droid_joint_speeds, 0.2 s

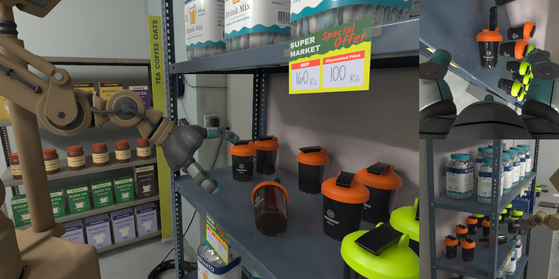R joints -33 -10 127 -7 38 57, 440 250 147, 70 37 -61, 71 -48 52, 128, tips 0 -75 120, 65 37 120, -65 37 120. Torso joints 146. Camera 587 -252 330, -29 93 -23, 96 29 -1

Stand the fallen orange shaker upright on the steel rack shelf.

[-0.09, 0.55, 0.12, -0.34, 0.46, -0.13, 0.03, 0.000, 0.000, 0.000, 0.000, 0.000, 0.000, 0.000, 0.000, 0.000, 0.000]
